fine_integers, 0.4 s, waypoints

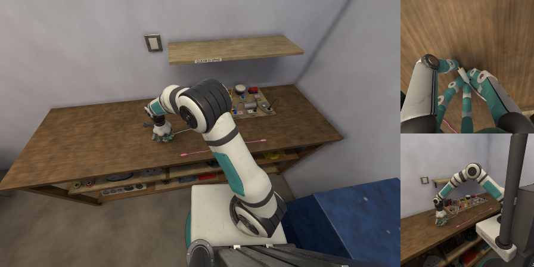R 489 386 18, 1 -3 -100, 49 -87 3, 31, tips 0 -40 144, 11 -4 149, 9 12 147, -9 12 147, -12 -4 149. Base. Camera 15 187 723, 58 -2 -81, -3 -100 0
48907,38586,1805,30142,7840,6,3091,0,-4031,14435,1149,-360,14871,889,1203,14701,-934,1185,14733,-1244,-373,14892,0,0,0

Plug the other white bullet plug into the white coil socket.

48922,38570,3809,30168,7736,64,2753,0,-3634,14638,349,-160,14471,891,1184,14701,-926,1184,14671,-295,-210,14461,-11,67,1
